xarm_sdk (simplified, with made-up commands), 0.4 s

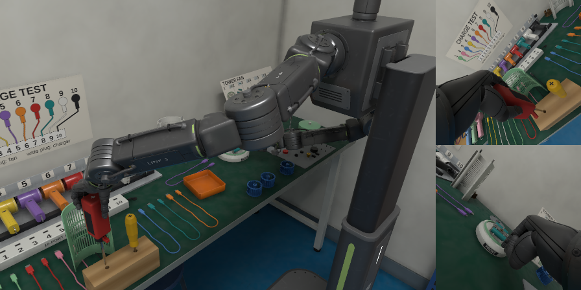R 428 -55 874, 50 2 -87, 87 4 50, 0, tips 17 37 67, 15 38 104, 5 37 63, -9 34 56, -19 32 50. L 280 709 1059, -1 10 -100, -100 4 1, 35, tips 18 -16 104, 15 -64 105, 4 -62 105, -11 -60 102, -23 -59 92. Base. Camera -360 953 1582, 62 -62 -48, -70 -72 2
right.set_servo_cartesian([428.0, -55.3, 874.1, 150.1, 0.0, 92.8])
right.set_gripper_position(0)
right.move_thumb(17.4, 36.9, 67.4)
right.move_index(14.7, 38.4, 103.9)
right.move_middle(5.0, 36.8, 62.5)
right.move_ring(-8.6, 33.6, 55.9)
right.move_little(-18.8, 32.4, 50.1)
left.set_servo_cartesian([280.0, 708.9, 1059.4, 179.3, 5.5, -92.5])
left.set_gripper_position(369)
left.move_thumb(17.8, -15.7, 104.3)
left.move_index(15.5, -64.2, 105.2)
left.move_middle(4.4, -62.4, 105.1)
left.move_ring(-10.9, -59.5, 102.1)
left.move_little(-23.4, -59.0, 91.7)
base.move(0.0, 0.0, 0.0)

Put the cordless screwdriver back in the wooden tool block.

right.set_servo_cartesian([428.0, -55.5, 874.1, 150.1, 0.0, 92.8])
right.move_thumb(18.0, 37.5, 68.0)
right.move_index(14.1, 40.2, 104.2)
right.move_middle(5.4, 36.5, 62.9)
right.move_ring(-8.6, 34.0, 56.2)
right.move_little(-18.8, 32.4, 50.0)
left.set_servo_cartesian([280.8, 707.3, 1052.7, 179.0, 5.0, -92.5])
left.set_gripper_position(215)
left.move_thumb(16.8, -58.7, 84.3)
left.move_index(17.0, -38.2, 97.2)
left.move_middle(4.8, -49.9, 100.5)
left.move_ring(-10.1, -53.8, 100.7)
left.move_little(-23.3, -59.6, 91.7)
base.move(-0.1, 0.1, 0.0)
